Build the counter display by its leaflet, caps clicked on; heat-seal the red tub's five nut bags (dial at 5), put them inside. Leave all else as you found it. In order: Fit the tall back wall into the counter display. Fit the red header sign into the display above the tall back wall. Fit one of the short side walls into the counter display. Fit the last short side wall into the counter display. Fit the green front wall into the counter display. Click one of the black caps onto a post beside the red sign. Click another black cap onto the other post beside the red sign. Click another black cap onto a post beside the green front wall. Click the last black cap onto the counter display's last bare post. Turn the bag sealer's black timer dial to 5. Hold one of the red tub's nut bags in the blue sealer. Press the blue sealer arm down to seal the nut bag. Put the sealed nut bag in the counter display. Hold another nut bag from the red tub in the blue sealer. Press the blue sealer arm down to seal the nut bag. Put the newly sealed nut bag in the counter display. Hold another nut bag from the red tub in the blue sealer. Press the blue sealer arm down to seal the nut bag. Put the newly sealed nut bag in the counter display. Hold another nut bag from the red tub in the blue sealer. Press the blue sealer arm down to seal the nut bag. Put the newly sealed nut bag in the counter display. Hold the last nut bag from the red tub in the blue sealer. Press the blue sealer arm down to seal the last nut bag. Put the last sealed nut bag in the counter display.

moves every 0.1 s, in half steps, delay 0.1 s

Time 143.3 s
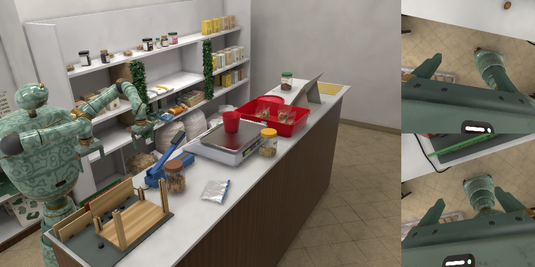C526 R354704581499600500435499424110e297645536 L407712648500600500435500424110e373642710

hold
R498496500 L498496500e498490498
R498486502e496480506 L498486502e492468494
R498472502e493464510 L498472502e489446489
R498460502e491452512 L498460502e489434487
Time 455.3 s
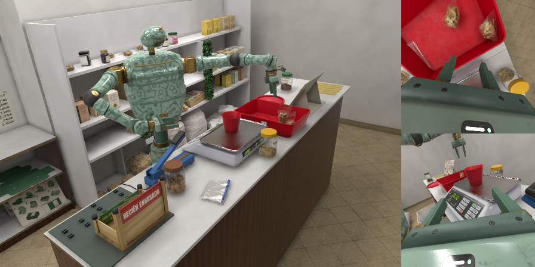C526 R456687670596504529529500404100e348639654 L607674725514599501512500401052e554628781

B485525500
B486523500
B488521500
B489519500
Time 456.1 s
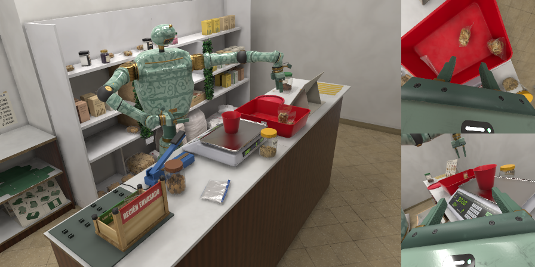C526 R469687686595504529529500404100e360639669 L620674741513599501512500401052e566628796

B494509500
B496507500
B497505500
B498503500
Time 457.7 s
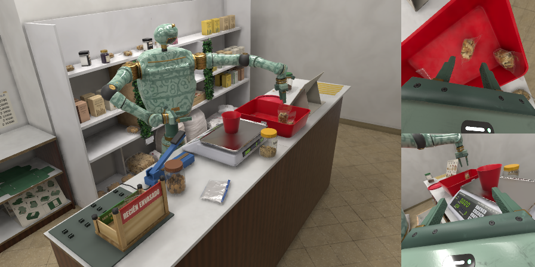C526 R471687690596504529529500404100e362639673 L628700746514599502509500400055e568635795

L510570503
L508560500
L506548500
L502528500
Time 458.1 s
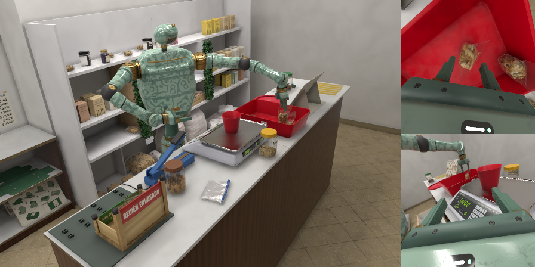C526 R472687690596504529529500404100e362639673 L629711746514599502509500400055e568640791

L502508502
hold
L500498500500500500460
L500498500500500500460
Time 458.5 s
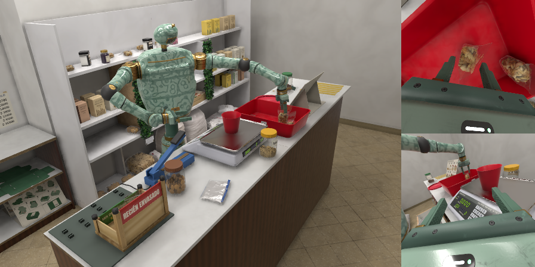C526 R471687690596504529529500404100e362639673 L629713746514599502509500400031e568640790

L498498500500500500460
L498498502500500500483
hold
hold
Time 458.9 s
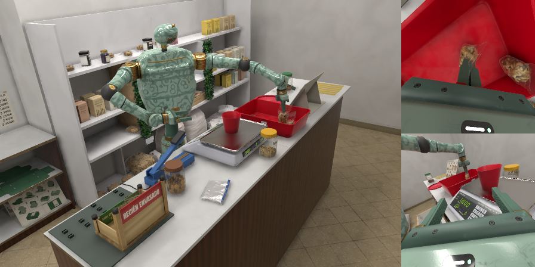C526 R471687690595504529529500404100e362639673 L629712746514599502509500400002e568640790

L500500500
hold
hold
hold
hold
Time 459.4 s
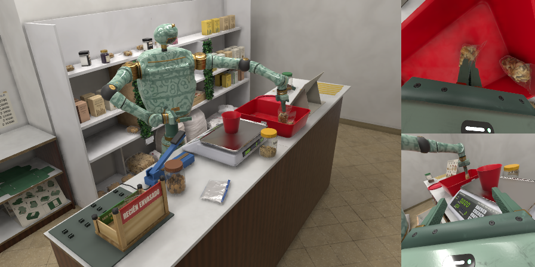C526 R471687690595504529529500404100e362639673 L629713746514599502509500400002e568640790

hold
L500480500
L500458500
L500432502
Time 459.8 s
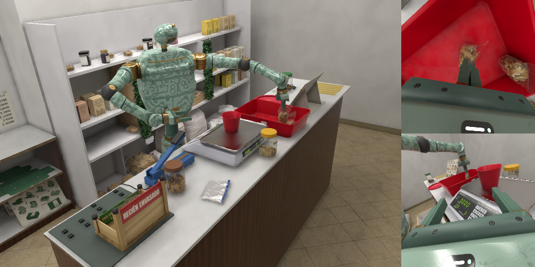C526 R472687690595504529529500404100e362639673 L629709746514599501509500400002e568639791

L500412502
L498396500
L496390500500502500500e503460510
L490388497500504500500
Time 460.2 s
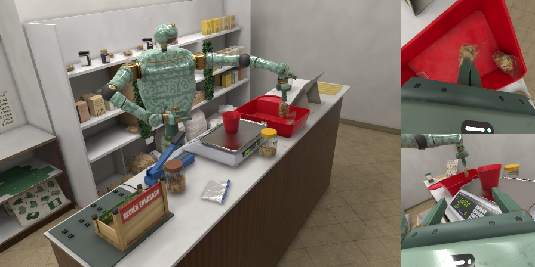C526 R472687690595504529529500404100e362639673 L629685746514599501508500400002e569632795

L482388495500506500500
L472390492500510502500
L465392488502512502500
L451398483502514500500
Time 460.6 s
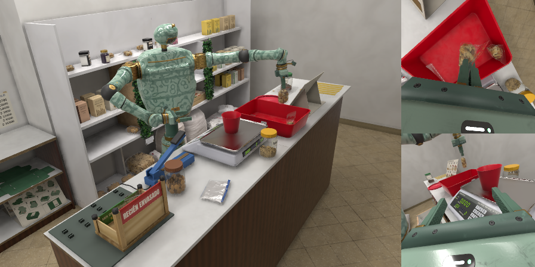C526 R472687690595504529529500404100e362639673 L624666744514599500502500400002e568625796

L437408478502516500500
L421430473500522500500
L408452469500528502500
L396474464502530502500
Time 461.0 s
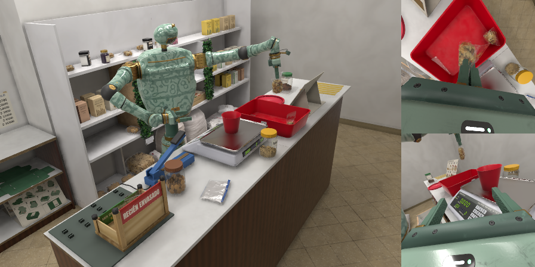C526 R471687690595504530530500404100e362639673 L606650738515599497484500401002e568622799

L392490462502530502500
L390498462502528502500
L390500464500528504500
L388500464500528504500
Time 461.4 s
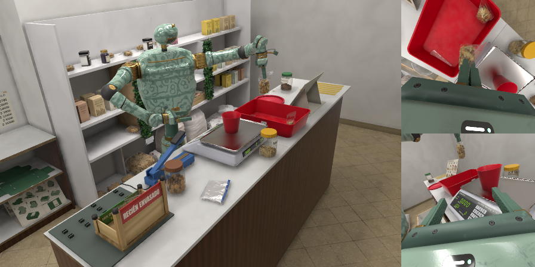C526 R471687690595504529530500404100e362639673 L587649730514599495467500405002e568621799

L388500462500528502500
L390500462500530502500
L388500462502530502500
L390500462502528502500
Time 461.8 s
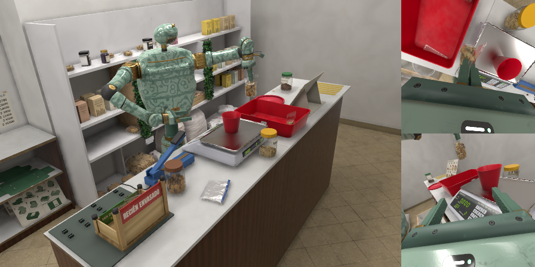C526 R471687690595504529529500404100e362639673 L564649722513599493449501414002e568619793

L388500462500528502500
L390502464500528502500
L390502464500528502500
L388500464500528504500
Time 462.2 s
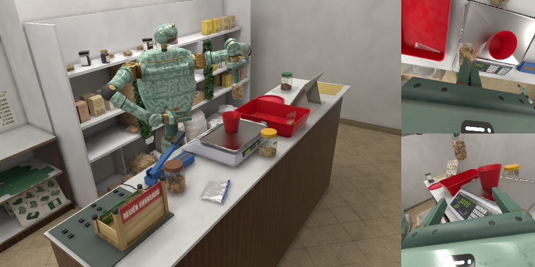C526 R471687690595504529529500404100e362639673 L541649714512599491433501426002e566615781

L388500464500528502500
L390500464500528502500
L390500464500528502500
L390500464500530502500
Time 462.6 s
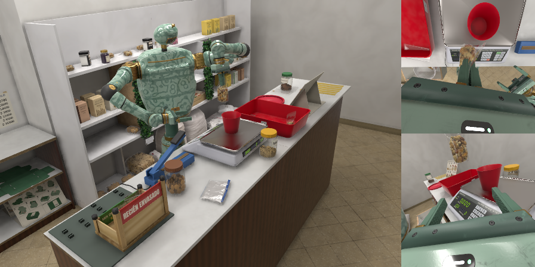C526 R471687690595504529529500404100e362639673 L516649705509599489418501442002e560610766

L390500464500530502500
L390500464500528502500
L394500464500526502500
L412500471500522502500e450502435
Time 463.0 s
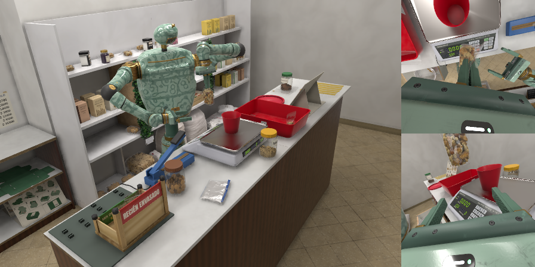C526 R471687690595504529529500404100e362639673 L497649698507599488410501457002e549607749

L435498480500518502500
L467498490
L488500497
hold
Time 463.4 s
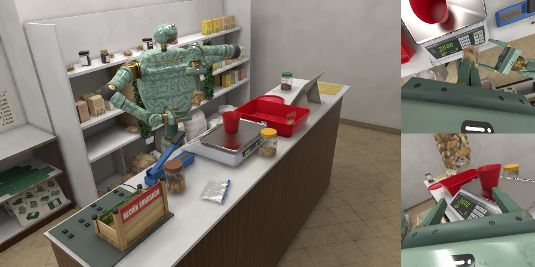C526 R471687690595504529529500404100e362639673 L488649695505599487407500464002e544607742

hold
hold
hold
L500498502 B502496500
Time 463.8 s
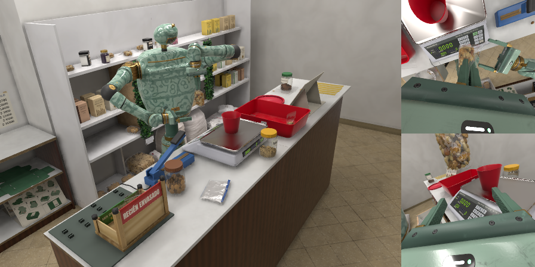C526 R471687690595504529529500404100e362639673 L488649695505599487407500464002e544607742

B506490500
B510484500
B513478500
B516472500
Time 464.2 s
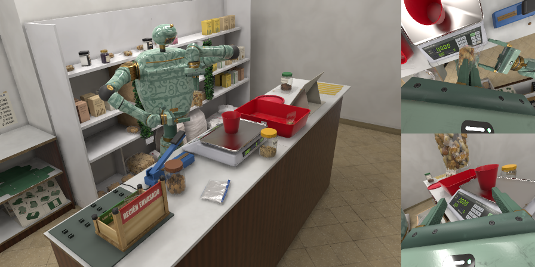C526 R466687683596504529529500404100e358639667 L483649688505599487407500464002e539607737

B520467500
B523463500
B524459500
B526456500
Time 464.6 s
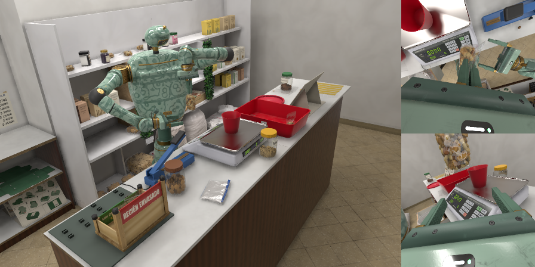C526 R457687670596504529529500404100e347639653 L473649675505599487407500464002e529607722

B528454500
B528452500
B528452500
B528453500
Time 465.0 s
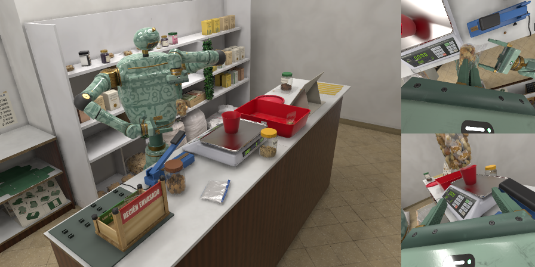C526 R442687651596504529529500404100e333639634 L459649657505599487407500464002e515607704

B527455500
B525457501
B524460500
B522464500
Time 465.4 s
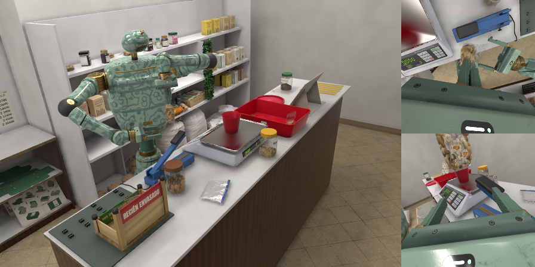C526 R430687634595504530530500404100e320639617 L446649640505599487407500464002e502607687

B519469500
B515474500
B512480500
B508486500
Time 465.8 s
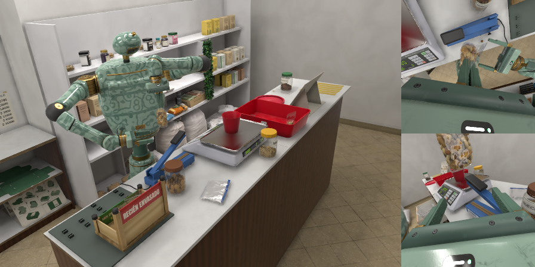C526 R422687623595504530530500404100e313639607 L438649629505599488407500464002e494607676

B504492500
hold
hold
hold
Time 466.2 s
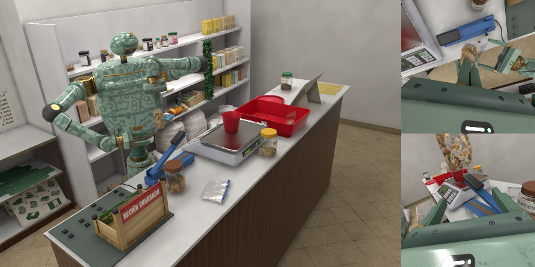C526 R420687622595504530530500404100e311639605 L437649627505599487407500464002e492607675

hold
hold
hold
R494500502 L494524500500502500500
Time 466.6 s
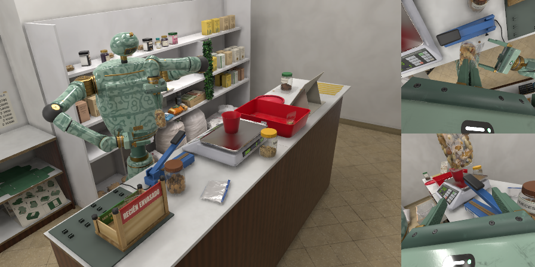C526 R420687622595504530530500404100e311639605 L437649627505599487407500464002e493607675

R488500501e482506505 L488552497500504500500
R490500499e482508505 L480576493500508500500
Re494502502 L478582491498508500500
L482572493498508502500
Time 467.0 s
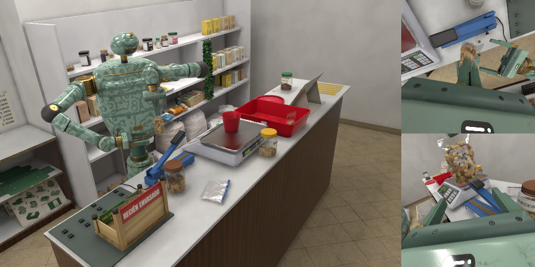C526 R419687622595504529529500404100e309640605 L433664626505599487405501468002e492617671

R500498500 L488552497
L492526502
hold
L498498500
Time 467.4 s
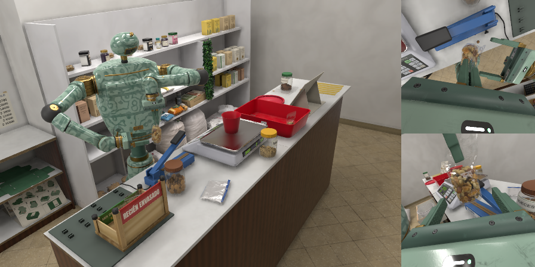C526 R419687622595504530530500404100e309640605 L432671625504599487404500470002e491623669

hold
hold
hold
hold
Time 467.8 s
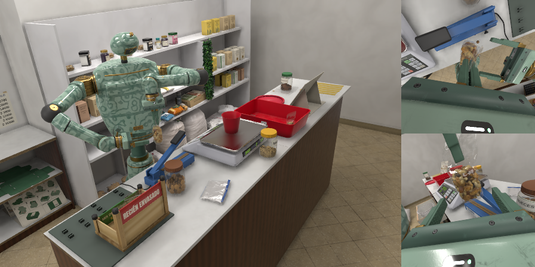C526 R419687622595504530530500404100e309640605 L432671625504599487404500470002e491623669

L500498502
hold
hold
hold
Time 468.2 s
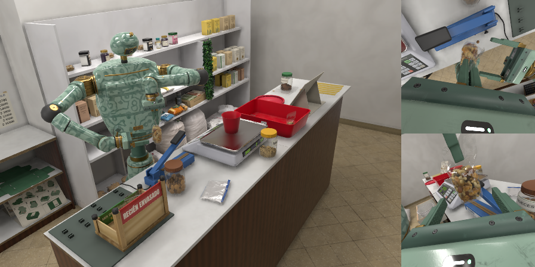C526 R419687622595504530530500404100e309640605 L432671625504599487404500470002e491623669

hold
hold
hold
hold
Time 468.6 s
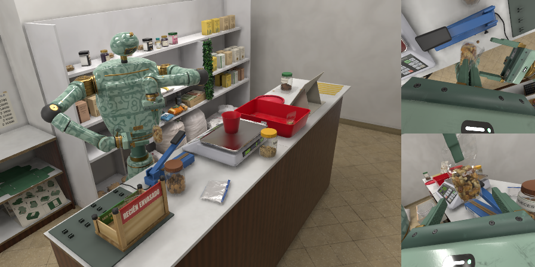C526 R419687622595504530530500404100e309640605 L432671625504599487404500470002e491623669

hold
hold
hold
hold
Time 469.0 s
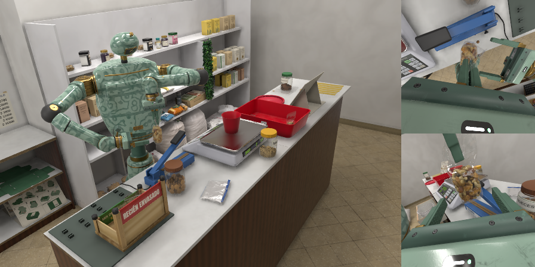C526 R419687622595504530530500404100e309640605 L432671625504599487404500470002e491623669

hold
hold
hold
hold
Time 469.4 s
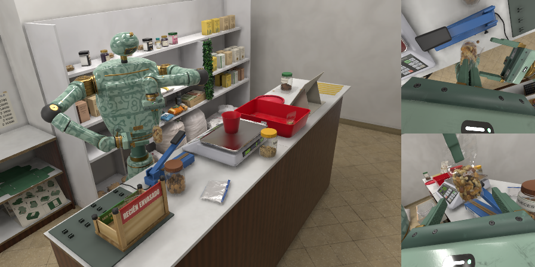C526 R419687622595504530530500404100e309640605 L432671625504599487404500470002e491623669

hold
hold
hold
hold
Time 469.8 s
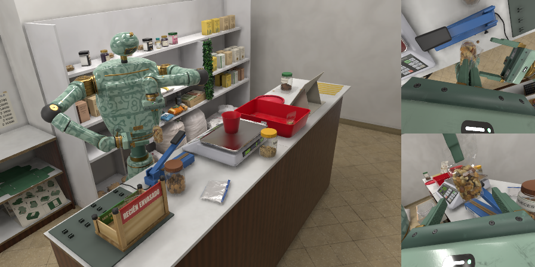C526 R419687622595504530530500404100e309640605 L432671625504599487404500470002e492623669

hold
hold
hold
hold
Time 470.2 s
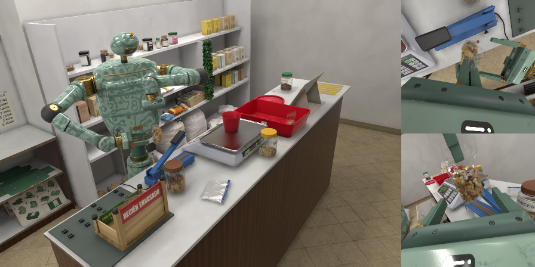C526 R419687622595504530530500404100e309640605 L432671625504599487404500470002e491623669

hold
hold
hold
hold
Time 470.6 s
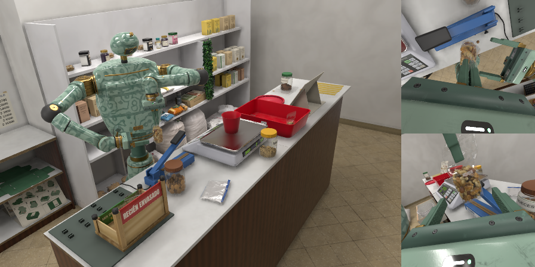C526 R419687622595504530530500404100e309640605 L432671625504599487404500470002e491623669

hold
hold
hold
hold
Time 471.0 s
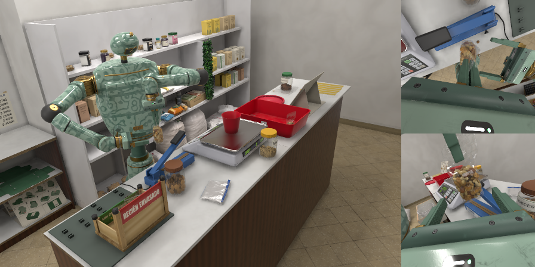C526 R419687622595504530530500404100e309640605 L432671625504599487405500470002e491623669

hold
hold
L500498500500502500500
hold
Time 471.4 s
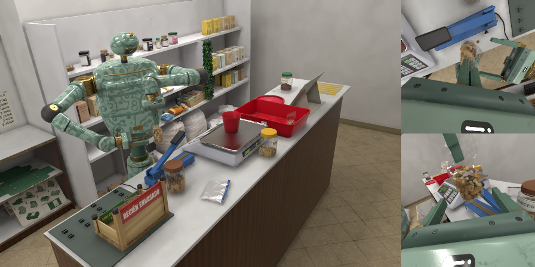C526 R419687622595504530530500404100e309640605 L432671625504599487404500471002e491623669

hold
hold
hold
hold
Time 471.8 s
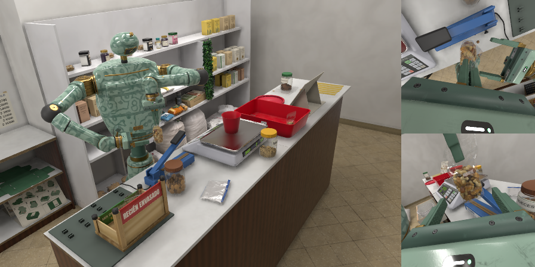C526 R419687622595504530530500404100e309640605 L432671625504599487404500471002e491623669

hold
hold
hold
hold
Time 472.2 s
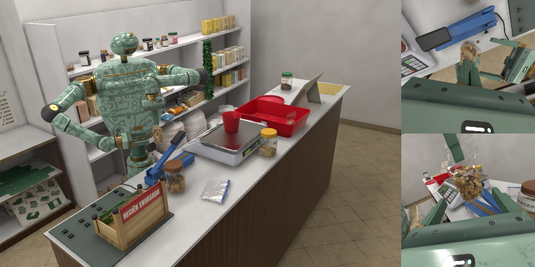C526 R419687622595504530530500404100e309640605 L432671625504599487404500471002e491623669

hold
hold
hold
hold
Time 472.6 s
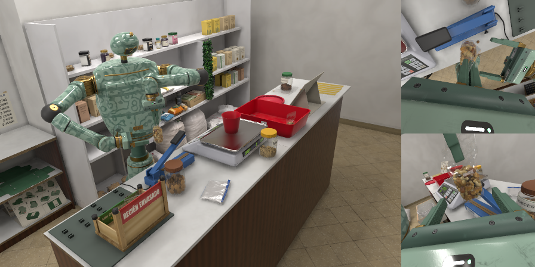C526 R419687622595504530530500404100e309640605 L432671625504599487404500471002e491623669

hold
hold
hold
hold
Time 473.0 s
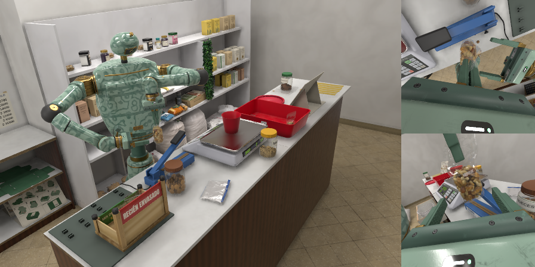C526 R419687622595504530530500404100e309640605 L432671625504599487404500471002e491623669

hold
hold
hold
hold
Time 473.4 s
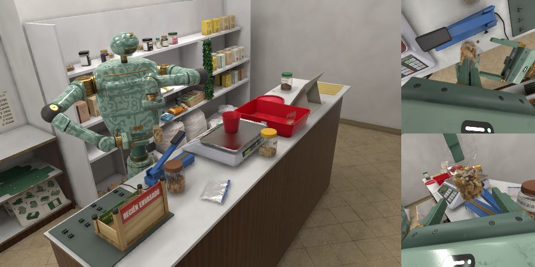C526 R419687622595504530530500404100e309640605 L432671625504599487404500471002e491623669

hold
hold
hold
hold
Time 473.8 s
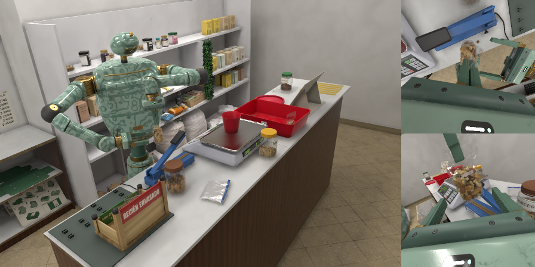C526 R419687622595504530530500404100e309640605 L432671625504599487404500471002e491623669

hold
hold
hold
hold
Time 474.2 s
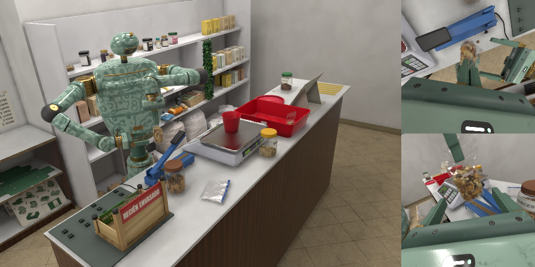C526 R419687622595504530530500404100e309640605 L432671625504599487404500471002e491623669

hold
hold
hold
hold
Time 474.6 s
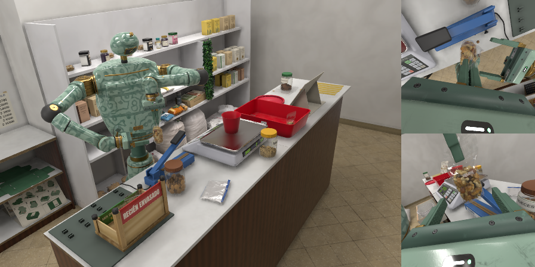C526 R419687622595504530530500404100e309640605 L432671625504599487404500471002e491623669

hold
hold
hold
hold
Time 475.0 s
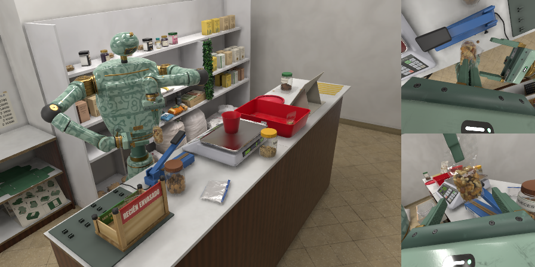C526 R419687622595504530530500404100e309640605 L432671625504599487404500471002e491623669

hold
hold
hold
hold
